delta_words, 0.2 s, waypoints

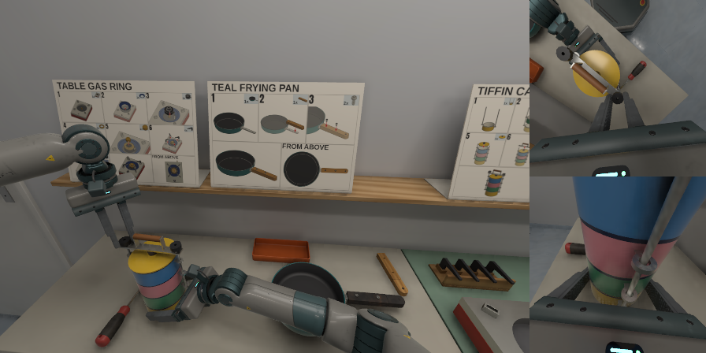R -297 636 419, -84 50 24, 27 0 96, 115. L -365 415 429, 0 100 0, -74 0 -67, 26. Base. Head 5 28. Camera 662, 0 47 88, 100 0 0

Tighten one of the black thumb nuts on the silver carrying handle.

R right 0 tipaway 0 close 10 L right 0 tipaway 0 open 15 B500500500
